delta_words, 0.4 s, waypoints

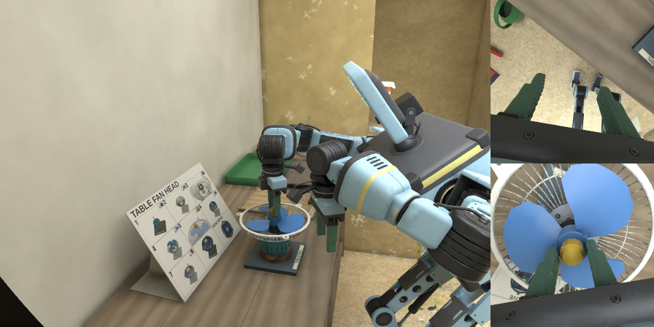R 62 514 1002, 0 100 0, 26 0 -97, 35. L 169 470 745, 1 100 0, -10 0 99, 66. Base. Camera 692, -2 33 94, 100 6 0

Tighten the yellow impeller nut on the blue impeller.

R right 0 tipaway 0 close 35 B500500500
